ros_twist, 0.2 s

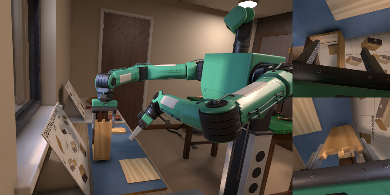R 698 -85 196, 1 6 -100, 100 -2 1, 76. L 560 -41 165, 54 -16 -83, 43 90 10, 92. Base. Camera 805 760 506, -33 -92 -19, -94 32 9

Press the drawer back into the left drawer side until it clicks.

right_twist: {linear: {x: 0.000, y: 0.001, z: -0.022}, angular: {x: 0.00, y: 0.00, z: 0.00}}
right_gripper: {position: 0.066}
left_twist: {linear: {x: 0.000, y: 0.000, z: 0.000}, angular: {x: 0.00, y: 0.00, z: 0.00}}
left_gripper: {position: 0.092}
cmd_vel: {linear: {x: 0.000, y: 0.000}, angular: {z: 0.00}}
